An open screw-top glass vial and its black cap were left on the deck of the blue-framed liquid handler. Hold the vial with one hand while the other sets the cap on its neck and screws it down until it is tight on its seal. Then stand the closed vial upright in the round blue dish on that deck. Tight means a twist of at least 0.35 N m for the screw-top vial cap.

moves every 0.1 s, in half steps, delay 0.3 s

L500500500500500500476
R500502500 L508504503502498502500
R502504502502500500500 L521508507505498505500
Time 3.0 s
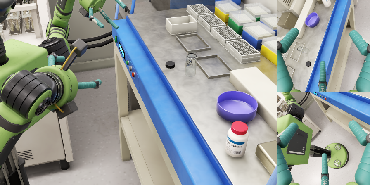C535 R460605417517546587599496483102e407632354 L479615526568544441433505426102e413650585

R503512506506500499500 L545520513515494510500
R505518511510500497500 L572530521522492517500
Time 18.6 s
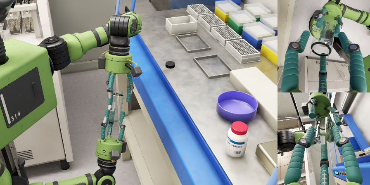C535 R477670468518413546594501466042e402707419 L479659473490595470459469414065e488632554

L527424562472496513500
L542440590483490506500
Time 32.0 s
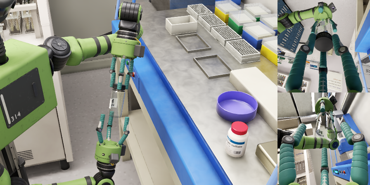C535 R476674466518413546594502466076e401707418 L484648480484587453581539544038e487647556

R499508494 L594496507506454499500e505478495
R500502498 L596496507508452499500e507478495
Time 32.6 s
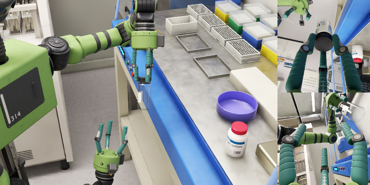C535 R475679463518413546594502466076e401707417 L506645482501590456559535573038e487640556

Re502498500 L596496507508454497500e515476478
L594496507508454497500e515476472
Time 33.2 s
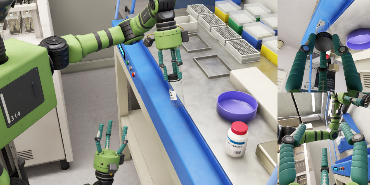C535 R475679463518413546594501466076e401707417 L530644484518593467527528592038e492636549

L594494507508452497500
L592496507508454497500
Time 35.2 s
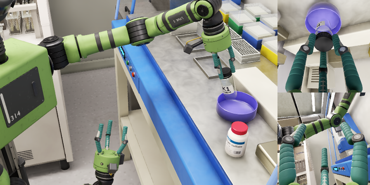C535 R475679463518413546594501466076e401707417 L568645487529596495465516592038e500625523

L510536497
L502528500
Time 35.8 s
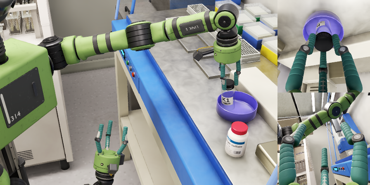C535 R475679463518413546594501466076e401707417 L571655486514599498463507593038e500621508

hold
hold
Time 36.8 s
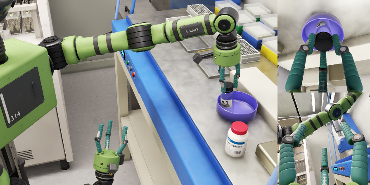C535 R475679463518413546594501466076e401707417 L571657487514599498463507593055e500623508

L500500500
L500498500
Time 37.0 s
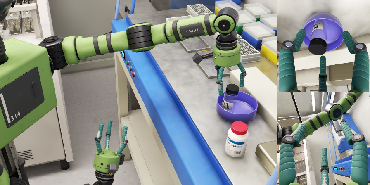C535 R475679463518413546594501466076e401707417 L571657487514599498463507593082e500623508

L502486500
L500470500
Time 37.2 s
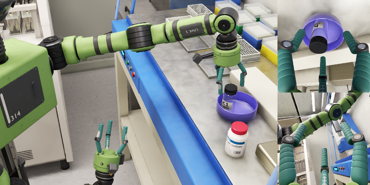C535 R475679463518413546594501466076e401707417 L571657487514599498463507593082e500623508

L490446501499500494500
L477430503497500490500
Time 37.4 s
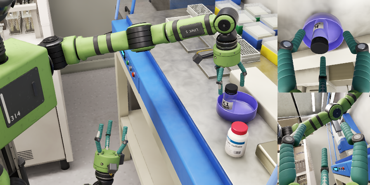C535 R475679463518413546594501466076e401707417 L571657487513599498463507593082e500622508

L467422506498500484500
L456428513496500479500
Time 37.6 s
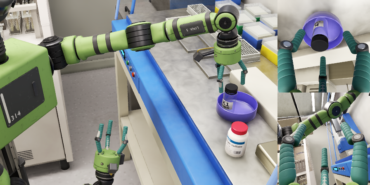C535 R476679463518413546594502466076e401707417 L571653487514599498463507593082e499620506

L448434512495500475500
L448446510495500477500e485504595
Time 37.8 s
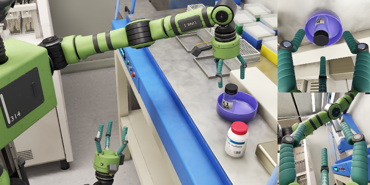C535 R475679463518413546594501466076e401707417 L569646487518598497464510593082e500620513

L457456507496500481500e481492574
L471472505497500490500e484486547
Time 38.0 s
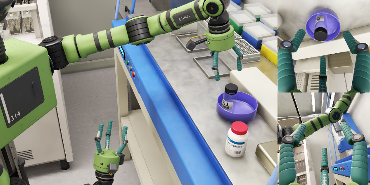C535 R475679463518413546594501466076e401707417 L565641488525597496464513593082e499622522

hold
L496496500
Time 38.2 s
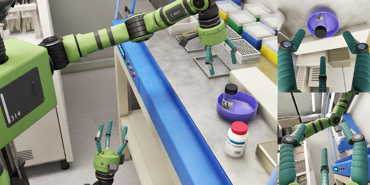C535 R475679463518413546594501466076e401707417 L561636489532595495465517592082e498621529

L500500498500500500500
hold
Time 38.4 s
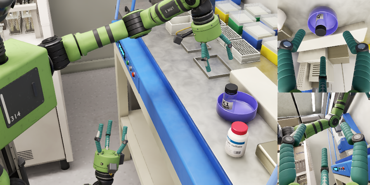C535 R475679463518413546594501466076e401707417 L559635489534594494466518592082e497620531

hold
hold
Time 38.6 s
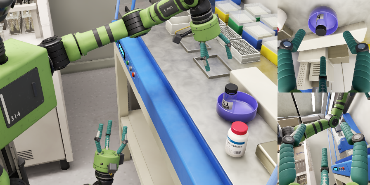C535 R475679463518413546594501466076e401707417 L559635489534594494466518592082e497620531

hold
hold
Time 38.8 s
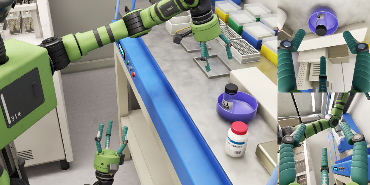C535 R476679463518413546594501466076e401707417 L559635489534594494466518592082e497620531

hold
hold
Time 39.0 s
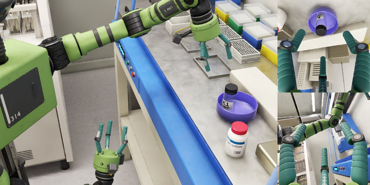C535 R475679463518413546594501466076e401707417 L559635489534594494466518592082e497620531

hold
hold
hold
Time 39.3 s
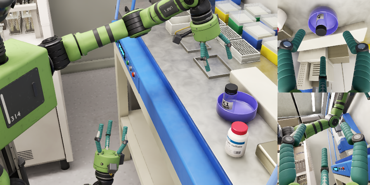C535 R475679463518413546594501466076e401707417 L559635489534594494466518592082e497620531

hold
hold
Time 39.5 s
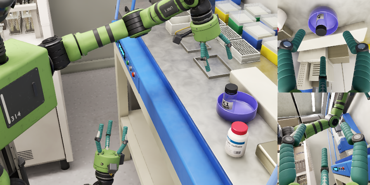C535 R475679463518413546594501466076e401707417 L559635489534594494466518592082e497620531

hold
hold
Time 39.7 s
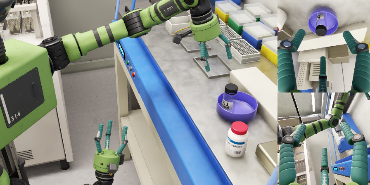C535 R475679463518413546594501466076e401707417 L559635489534594494466518592082e497620531

hold
hold
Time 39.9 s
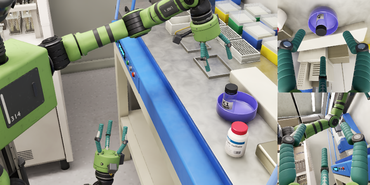C535 R475679463518413546594501466076e401707417 L559635489534594494466518592082e497620531

done
